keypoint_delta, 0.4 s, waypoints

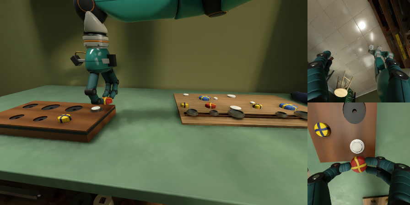R -147 133 358, 0 100 1, 15 -1 99, 29, tips 0 -25 130, 12 21 131, -12 22 131. L -436 -112 -234, 0 100 -1, 69 1 73, 126, tips 0 75 145, 12 -74 147, -12 -74 147. Base. Head -40 21. Camera 200, 0 36 93, 100 0 0

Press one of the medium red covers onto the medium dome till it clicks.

R496501499502499514497499485t500513493i500490496m500489496 L500500500
